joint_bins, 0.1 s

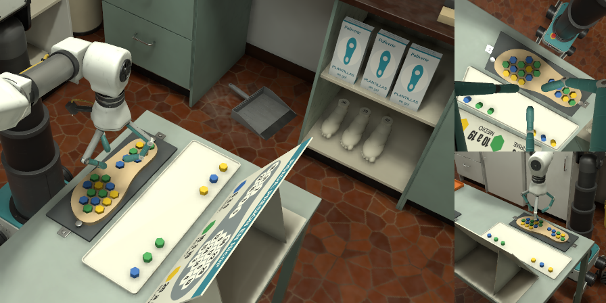R joints 82 36 -117 132 63 -75 12, 373 -73 91, 0 -4 -100, 0 100 -4, 48, tips 0 -30 167, 26 15 168, -26 15 167. Torso joints 479. Camera 979 -755 1143, -29 61 -74, 86 51 9

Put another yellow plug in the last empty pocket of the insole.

131 141 125 132 127 130 119 70 128 128 128 128 128 128 128 128 128 129
